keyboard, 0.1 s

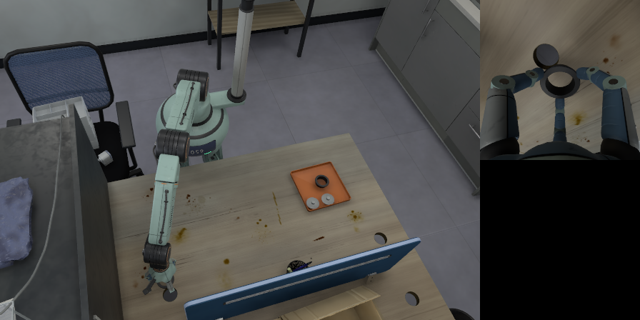R -193 1445 444, 0 100 -3, -54 2 84, 58, tips 0 -37 146, 32 18 146, -33 19 146. Base. Camera 2262, 5 82 57, 100 -6 0

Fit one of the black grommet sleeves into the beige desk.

> d3 f4 s5 x14
